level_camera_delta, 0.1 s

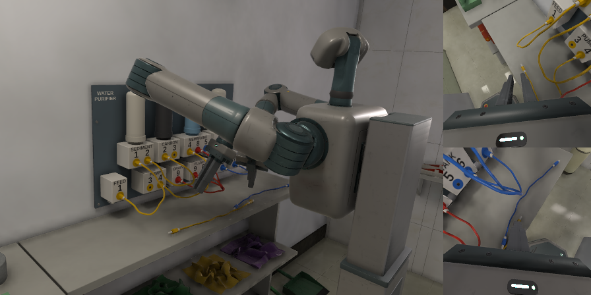R 155 493 1361, 5 88 48, 95 10 -29, 0. L -49 420 1092, -45 87 -21, -42 -1 91, 21. Camera 590, 2 25 97, 100 -6 0

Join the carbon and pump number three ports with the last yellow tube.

R522531493499522493500 L497551467500479500499
